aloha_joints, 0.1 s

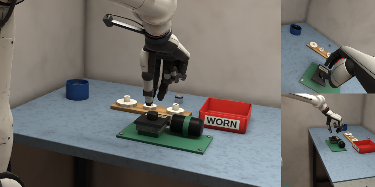R joints 23 1 104 6 46 -37, 620 -161 116, 4 4 -100, 99 -13 3, 34, tips 22 38 176, 33 93 178, 9 94 177, -14 57 94, -30 56 84. Torso joints 352. Camera -467 -368 440, 94 21 -28, 23 -97 5
[0.401, 0.013, 1.808, 0.112, 0.808, -0.644, 0.25, 0.022, 0.038, 0.176, 0.033, 0.093, 0.178, 0.009, 0.094, 0.177, -0.014, 0.057, 0.094, -0.030, 0.056, 0.084, 0.352]

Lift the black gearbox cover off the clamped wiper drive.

[0.402, 0.011, 1.811, 0.116, 0.804, -0.646, 0.18, 0.022, 0.037, 0.177, 0.033, 0.095, 0.179, 0.009, 0.095, 0.178, -0.014, 0.057, 0.095, -0.029, 0.055, 0.084, 0.352]
